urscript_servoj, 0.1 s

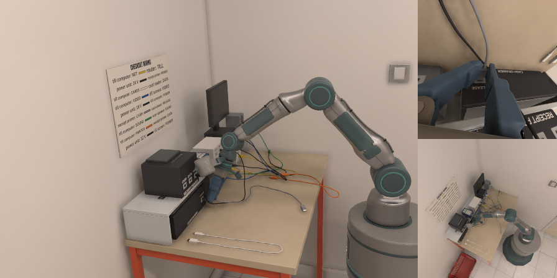R joints -15 33 92 25 34 -7, 672 230 870, 31 32 -89, -12 95 30, 12. Torso joints 31. Base. Camera -43 1478 1594, 46 -83 -31, -88 -46 -8
servoj([-0.2584, 0.5713, 1.6130, 0.4329, 0.5970, -0.1245])
rq_move(220)
set_torso([0.031])
set_base([0.000, 0.000, 0.0000])

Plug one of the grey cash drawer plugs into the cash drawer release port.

servoj([-0.2590, 0.5817, 1.6006, 0.4320, 0.5964, -0.1229])
rq_move(237)
set_base([0.000, 0.000, 0.0001])
